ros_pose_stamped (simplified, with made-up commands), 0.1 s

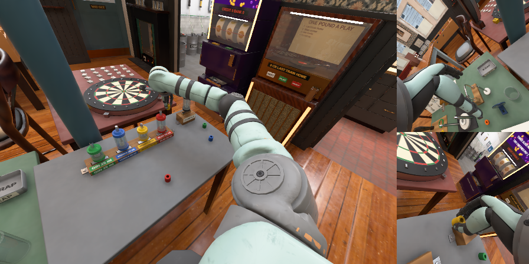R 595 -503 106, 1 -1 -100, 43 -90 1, 13, tips 12 26 104, 19 51 106, 4 52 106. L 516 205 284, 0 0 -100, -100 0 0, 81, tips 13 10 103, 18 -89 104, 3 -90 105. Base. Head -52 37. Camera 119 -70 514, 40 -63 -67, -78 -61 11
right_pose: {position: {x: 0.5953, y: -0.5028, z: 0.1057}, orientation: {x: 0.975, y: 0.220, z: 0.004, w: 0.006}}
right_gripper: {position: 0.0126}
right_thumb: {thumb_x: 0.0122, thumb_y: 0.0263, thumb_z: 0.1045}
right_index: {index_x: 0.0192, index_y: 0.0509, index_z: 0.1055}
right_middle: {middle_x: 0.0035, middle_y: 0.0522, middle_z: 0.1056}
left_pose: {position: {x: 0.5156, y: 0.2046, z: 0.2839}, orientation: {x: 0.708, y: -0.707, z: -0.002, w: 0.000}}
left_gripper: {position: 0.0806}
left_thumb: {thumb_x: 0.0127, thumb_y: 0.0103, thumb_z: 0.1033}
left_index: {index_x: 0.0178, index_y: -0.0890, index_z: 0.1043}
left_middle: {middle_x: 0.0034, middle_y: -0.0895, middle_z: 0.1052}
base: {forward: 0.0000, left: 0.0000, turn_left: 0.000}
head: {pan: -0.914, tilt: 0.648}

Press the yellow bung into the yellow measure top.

right_pose: {position: {x: 0.5859, y: -0.4611, z: 0.1306}, orientation: {x: 0.965, y: 0.263, z: 0.001, w: 0.001}}
right_gripper: {position: 0.0003}
right_thumb: {thumb_x: 0.0146, thumb_y: 0.0482, thumb_z: 0.0965}
right_index: {index_x: 0.0172, index_y: 0.0365, index_z: 0.0999}
right_middle: {middle_x: 0.0042, middle_y: 0.0441, middle_z: 0.1014}
left_pose: {position: {x: 0.5159, y: 0.2048, z: 0.2837}, orientation: {x: 0.708, y: -0.707, z: -0.001, w: 0.000}}
